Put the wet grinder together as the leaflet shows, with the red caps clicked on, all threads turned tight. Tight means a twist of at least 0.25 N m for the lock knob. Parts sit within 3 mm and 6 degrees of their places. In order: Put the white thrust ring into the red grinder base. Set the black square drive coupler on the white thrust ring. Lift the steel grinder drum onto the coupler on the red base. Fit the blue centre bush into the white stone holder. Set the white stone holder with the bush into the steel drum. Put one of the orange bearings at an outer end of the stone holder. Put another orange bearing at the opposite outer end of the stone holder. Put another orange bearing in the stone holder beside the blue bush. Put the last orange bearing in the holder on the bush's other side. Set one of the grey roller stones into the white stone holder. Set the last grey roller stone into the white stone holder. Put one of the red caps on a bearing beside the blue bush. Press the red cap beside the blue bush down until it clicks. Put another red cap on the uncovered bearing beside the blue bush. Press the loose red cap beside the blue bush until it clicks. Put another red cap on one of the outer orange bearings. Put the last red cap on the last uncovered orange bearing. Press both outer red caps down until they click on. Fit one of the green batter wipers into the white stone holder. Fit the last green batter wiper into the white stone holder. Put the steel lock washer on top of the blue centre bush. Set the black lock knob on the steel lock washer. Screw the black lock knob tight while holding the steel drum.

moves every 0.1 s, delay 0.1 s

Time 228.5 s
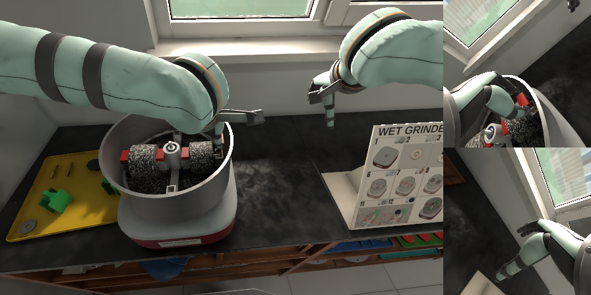C549 R559570338526596503492499600081t513489603i518589604m503589605e616527279 L500577321516599501508499400015t513481605i513443605m506462553e421522290

hold
hold
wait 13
L499500500
L499502500500499501500
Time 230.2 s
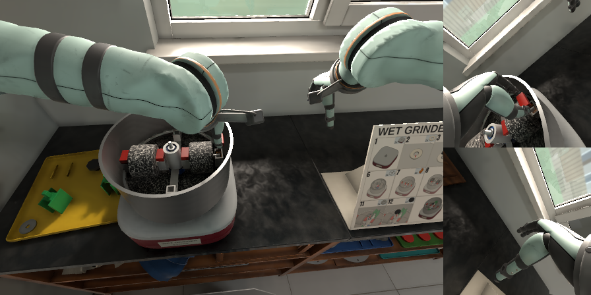C549 R559570338526596503492499600081t513489603i518589604m503589605e616527279 L500577321516599501508499400015t513481605i513443605m506462553e421522291

L499508500
L499513499
L499515499
L499514499
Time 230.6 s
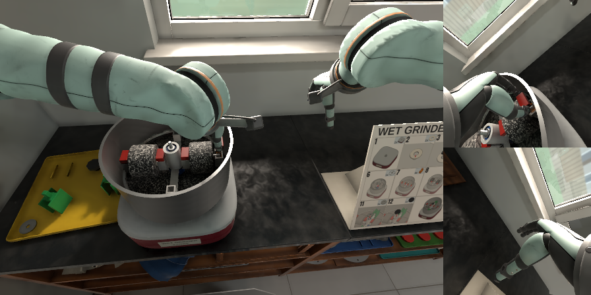C549 R559570338526596503492499600081t513489603i518589604m503589605e616527279 L499581322515599501509499400015t513481605i513443605m506462553e422524292

L499512498
L499510498
L499505499
L499501499
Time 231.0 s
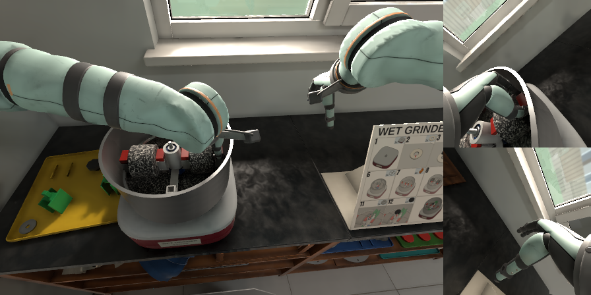C549 R559570338526596503492499600081t513489603i518589604m503589605e616527279 L500587322515599501509499400015t513481605i513443605m506462553e422528293

hold
hold
hold
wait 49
L499500499t500492498i500508498
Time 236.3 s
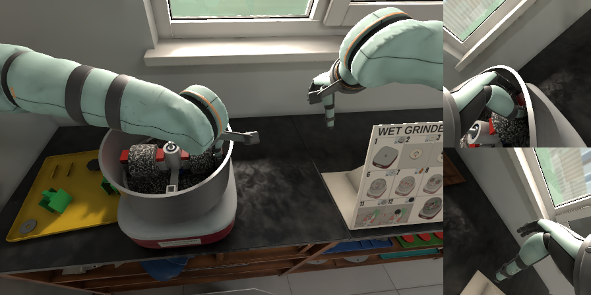C549 R559570338526596503492499600081t513489603i518589604m503589605e616527279 L499588322515599501509499400015t514481605i513443605m506462553e422528293

L499501499t500499500i500501500
Lt500501500i500499500
L499501499t500501500i501498500
Lt500502500i501498500
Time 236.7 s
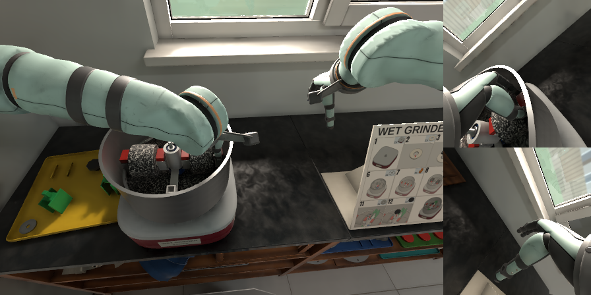C549 R559570338526596503492499600081t513489603i518589604m503589605e616527279 L499588322515599501509499400018t514483605i513441606m506462553e422528293

L499497499t500503500i500498500
L500485498t500505500i500495500m500501503
L500473498t499503500m500501506
L498462499t499501500m500501507
